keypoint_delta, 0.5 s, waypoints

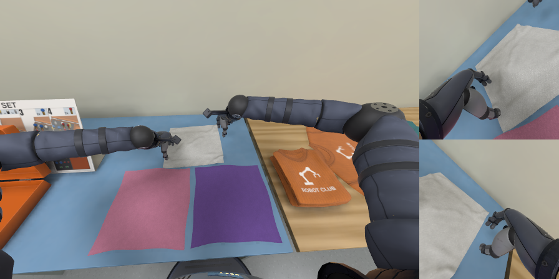R 60 443 492, 0 100 1, -19 -1 98, 46, tips 15 16 124, 24 78 125, 6 77 125, -9 40 66, -21 39 59. L -189 497 413, 0 100 3, -6 3 -100, 68, tips 15 -7 125, 24 -89 126, 6 -90 125, -10 -40 65, -21 -39 59. Base. Head -3 46. Camera 532, 0 72 70, 100 0 0

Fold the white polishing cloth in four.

R500500500501500496500500505t500501500i500500500m500499500r500500500l500500500 L492474535501500507500500493t500498500i500505500m500506500r500500501l501500501 B500500500
